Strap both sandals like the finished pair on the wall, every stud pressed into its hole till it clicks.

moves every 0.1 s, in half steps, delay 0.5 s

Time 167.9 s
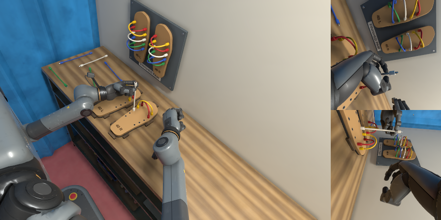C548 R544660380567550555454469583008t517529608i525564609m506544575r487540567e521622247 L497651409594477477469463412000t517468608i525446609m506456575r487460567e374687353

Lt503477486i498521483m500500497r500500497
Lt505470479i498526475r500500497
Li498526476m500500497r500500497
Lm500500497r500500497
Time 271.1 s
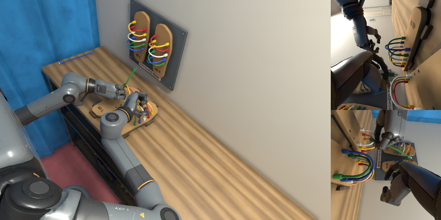C548 R508660394578550538475469592008t517529607i526564609m506544575r487541567e522640275 L481671418560549563421531553000t518463608i524449609m506455563r486457557e359683365

L500510500
L500510500
L500508500
L500508500
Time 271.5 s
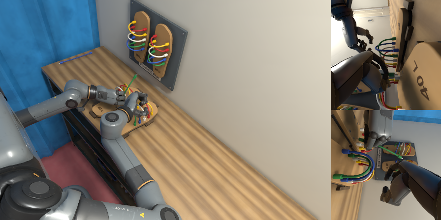C548 R508660394578550538475469592008t517529607i526564609m506544575r487541567e522640275 L481678418561549562421531553000t518463608i524449609m506455563r486457557e357683364

L500508500
L496506500499500502500t502483490i499516488
L492506498495500504500t503480488i499518486
L491510500494500506500t503477486i498520483
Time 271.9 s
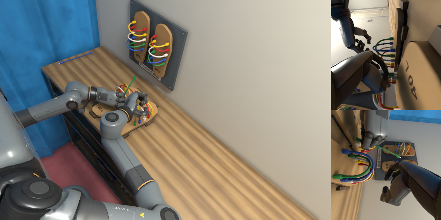C548 R508660394578550538475469592008t517529607i526564609m506544575r487541567e522640275 L481680418561549562421531553000t518463608i524449609m506455563r486457557e357683364

L491512500494500506500t504475484i498522481
L493510501t505473481i498524478
Lt505472480i498525477
hold
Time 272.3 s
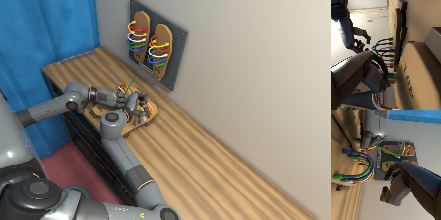C548 R508660394578550538475469592008t517529607i526564609m506544575r487541567e522640275 L480681417561551561421531553000t518463608i524449609m506455563r486457557e356682364

hold
hold
hold
L497514501
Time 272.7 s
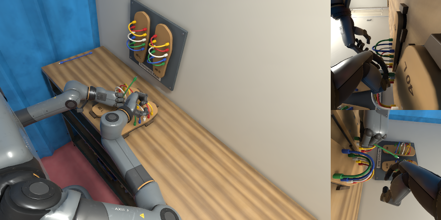C548 R508660393578550538475469592008t517529607i526564609m506544575r487541567e522640275 L480681417560553560420530552000t518462608i524449609m506455563r486457557e356682364

L497520501
L496522503
L499520502
L497520501
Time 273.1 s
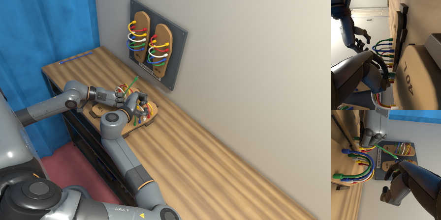C548 R508660394578550538475469592008t517529607i526564609m506544575r487541567e522640275 L480681417560553560420530552000t518462608i524449609m506455563r486457557e356682364

hold
hold
L497510501t504475482i498523479m500500501r500500501
L496502503t501487491i499510490m500501505r500501504
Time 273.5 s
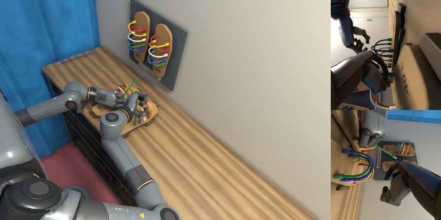C548 R508660393578550538475469592008t517529607i526564609m506544575r487541567e522640275 L479682417560552561420530552000t518462608i524449609m506455563r486457557e355682364

L496500503t500503498i501494498m500499507r500502508
Lt499509500i501488500m500501509r500500507
Lt499511501i501487501m500501508r500501506
L499496497i501490501m500501505r500501505
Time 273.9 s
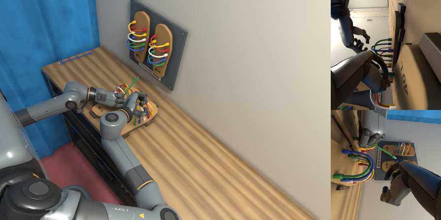C548 R508660394578550538475469592008t517529607i526564609m506544575r487541567e522640275 L479682417560553560420530552000t518462608i524449609m506455563r486457557e355682364

L497498494t500502501i500497501
L490498488i500501500r500500501
L476492481497498501500r500500499
L463488476493496501500e476492460
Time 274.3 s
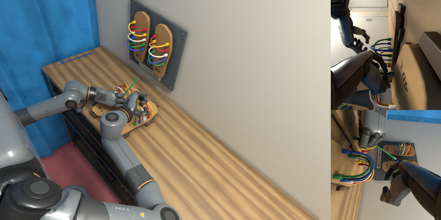C548 R508660394578550538475469592008t517529607i526564609m506544575r487541567e522640275 L479682418559554560420530552005t517469607i525438609m506456573r487459565e355682364

L456490488481490501500i500501500
L453494511466482505500
L455500542452472506500
L456508565442464508500e530512502
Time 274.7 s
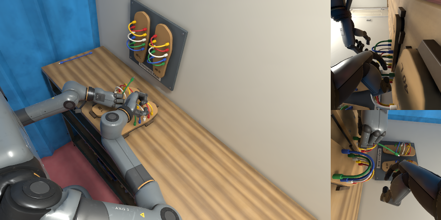C548 R508660394578550538475469592008t517529607i526564609m506544575r487541567e522640275 L476681415559554560420530551009t517471608i526436609m506456575r487460567e353681362

L457510572440460507500e532512521
L457508572443456506500e527510535
L457506572444452504500e526508536
L457506572445450505500e533508536
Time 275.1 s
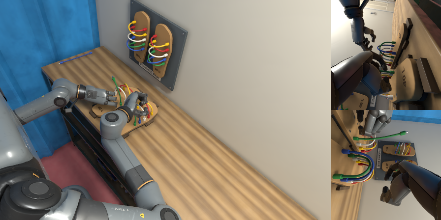C548 R508660394578550538475469592008t517529607i526564609m506544575r487541567e522640275 L466681417549569552413538532008t517471608i525437609m506456575r487460567e352681354

L458506571448448504500e525502543
L460506572452444502500e528502542
L460504572454442501500e543506534
L461504570456440502500
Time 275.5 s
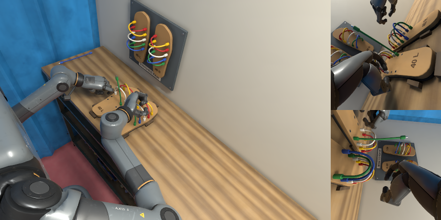C548 R508660394578550538475469592008t517529607i526564609m506544575r487541567e522640275 L456683433533590529409539484008t517471608i525437609m506456575r487460567e358683361

L462502568459438501500e544498537
L462502568463436501500e537494542
L459502569468434501500
L462500568470434502500
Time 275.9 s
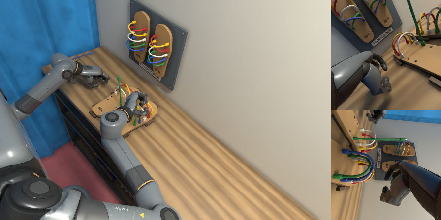C548 R508660394578550538475469592008t517529607i526564609m506544575r487541567e522640275 L446685448525597504426522437008t517471608i525437609m506456575r487460567e366684369

L464500567472432501500
L464498567477430501500
L465498565480428503500
L467498566485428503500
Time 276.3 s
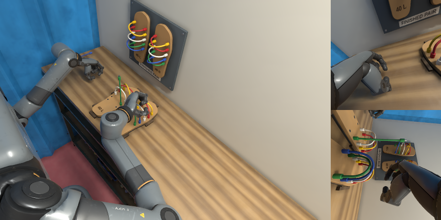C548 R508660394578550538475469592008t517529607i526564609m506544575r487541567e522640275 L437685463528595488465499406008t517471608i525437609m506456575r487460567e375684378

L467496566490428506500
L467496566494426508500
L469494567496426507500
L471494568501426507500
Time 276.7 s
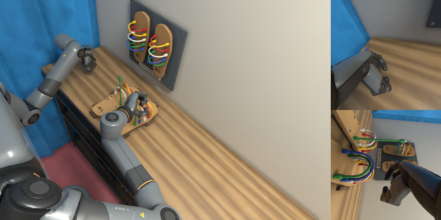C548 R508660394578550538475469592008t517529607i526564609m506544575r487541567e522640275 L429685477536592486517479404008t517471608i525437609m506456575r487460567e386680388

L471494568506426510500
L472494566507428513500e527450552
L475496564511432513500
L475500559513438514500
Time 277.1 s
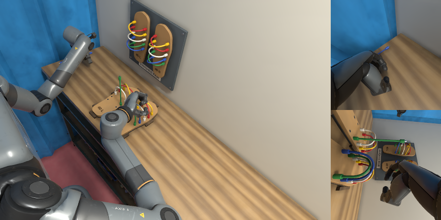C548 R508660394578550538475469592008t517529607i526564609m506544575r487541567e522640275 L422684492537593500566474429008t517471608i525437609m506456575r487460567e395674398

L484514543512454511500
L490526528510470507500
L493530512504486505500
L498524504
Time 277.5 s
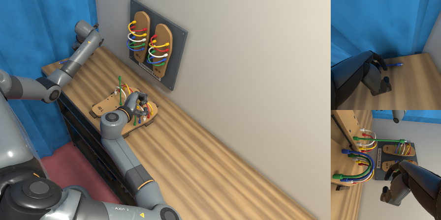C548 R508660394578550538475469592008t517529607i526564609m506544575r487541567e522640275 L415683508524595522595482474008t517471608i525437609m506456575r487460567e402663409

L500514500
hold
hold
L501500498
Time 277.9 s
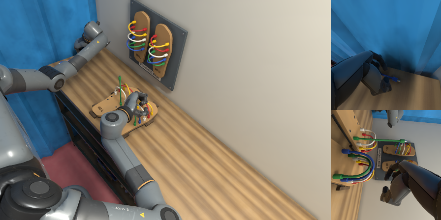C548 R508660394578550538475469592008t517529607i526564609m506544575r487541567e522640275 L412688515512594532599488497008t517471608i525437609m506456575r487460567e405656414

L499504497
L498506495501500498500
L497508496
L496512498
L498512499
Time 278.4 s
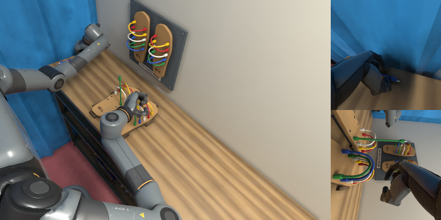C548 R508660394578550538475469592008t517529607i526564609m506544575r487541567e522640275 L412690515512594532599488497008t517471608i525437609m506456575r487460567e405656414

L501512498
L501512498
L500510500
L500498500
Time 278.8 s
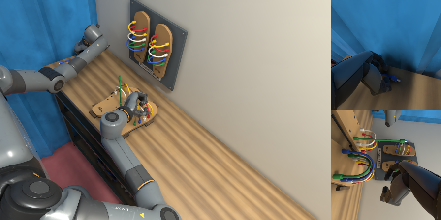C548 R508660394578550538475469592008t517529607i526564609m506544575r487541567e522640275 L412691514513594532599488497008t517471608i525437609m506456575r487460567e404658413

Li500499501
L502500501
hold
hold
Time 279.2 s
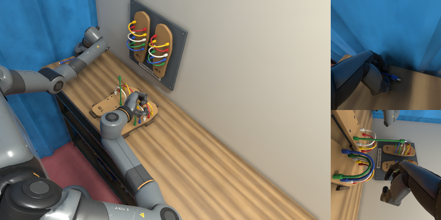C548 R508660394578550538475469592008t517529607i526564609m506544575r487541567e522640275 L412693514512594533599488497008t517471608i525437608m506456575r487460567e404658413

hold
L504500500498502499500
L510498498498508499500
L511498497499522497500
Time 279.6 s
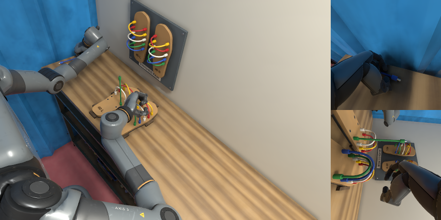C548 R508660394578550538475469592008t517529607i526564609m506544575r487541567e522640275 L412693514513594532599488497008t517471608i525437609m506456575r487460567e404658413

L509498496499538497500
L508498497498550499500
L507500499500556500500
L505500498503548499500
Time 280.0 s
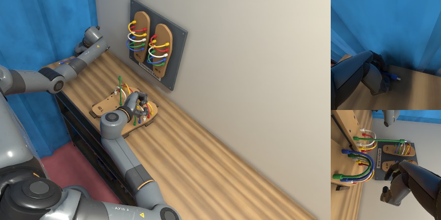C548 R508660394578550538475469592008t517529607i526564609m506544575r487541567e522640275 L413693514514594531599487494008t517471608i525436609m506456575r487460567e404658412

L503500499503534499500
L501500503502516501500
L497500505
L503500506500500500500
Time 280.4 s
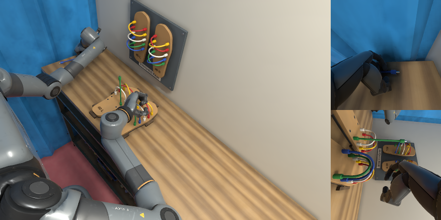C548 R508660394578550538475469592008t517529607i526564609m506544575r487541567e522640275 L415693513524594524591487461008t517471608i525436609m506456575r487460567e399665408

L509500509
L508500506
hold
hold
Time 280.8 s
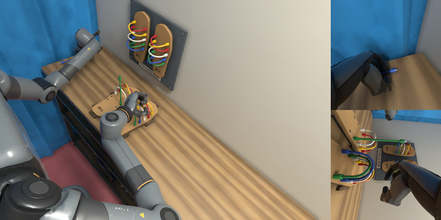C548 R508660394578550538475469592008t517529607i526564609m506544575r487541567e522640275 L416693513527594521584488447008t517471608i525436609m506456575r487460567e396667406

hold
L497502496t500495500i500505500
L496504495
Li500505500
